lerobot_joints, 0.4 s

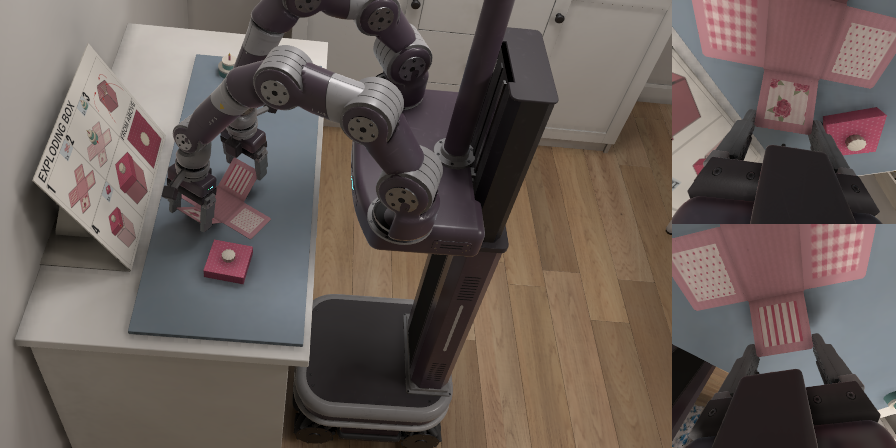R joints -20 34 22 104 -11 25 -27, 387 -87 65, -6 -11 -99, 85 -53 0, 77. L joints -18 35 37 74 -12 33 -95, 492 79 64, 7 10 -99, -84 54 -1, 77. Torso joints 738. Base. Camera 266 1143 1315, -6 -65 -76, -100 -2 9
{"right_j1.pos": -20.4, "right_j2.pos": 34.1, "right_j3.pos": 22.3, "right_j4.pos": 104.4, "right_j5.pos": -10.9, "right_j6.pos": 25.1, "right_j7.pos": -27.4, "right_grip.pos": 82, "left_j1.pos": -17.6, "left_j2.pos": 34.8, "left_j3.pos": 36.8, "left_j4.pos": 73.6, "left_j5.pos": -12.0, "left_j6.pos": 33.3, "left_j7.pos": -94.8, "left_grip.pos": 82, "t1.pos": 737.8, "forward.pos": 0.0, "left.pos": 0.0, "turn_left.pos": 0.0}

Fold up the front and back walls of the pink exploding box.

{"right_j1.pos": -20.0, "right_j2.pos": 31.3, "right_j3.pos": 21.6, "right_j4.pos": 105.8, "right_j5.pos": 3.2, "right_j6.pos": 19.8, "right_j7.pos": -41.0, "right_grip.pos": 79, "left_j1.pos": -14.8, "left_j2.pos": 34.7, "left_j3.pos": 34.0, "left_j4.pos": 73.7, "left_j5.pos": 10.4, "left_j6.pos": 40.3, "left_j7.pos": -115.4, "left_grip.pos": 80, "t1.pos": 737.6, "forward.pos": 0.0, "left.pos": -0.1, "turn_left.pos": 0.0}
